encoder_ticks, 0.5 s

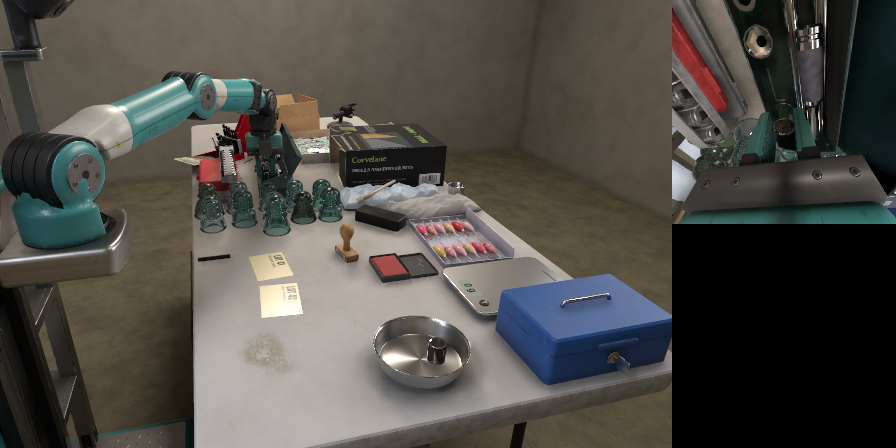R joints -55 76 34 1 70 -32, 607 433 84, 0 0 -100, 100 -6 0, 24. Torso joints 630. Camera 455 -920 538, 23 88 -42, 97 -25 0
1424,2909,2433,2057,2849,1680,24,630

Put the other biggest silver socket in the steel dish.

1436,2763,2585,2056,2843,1691,0,630
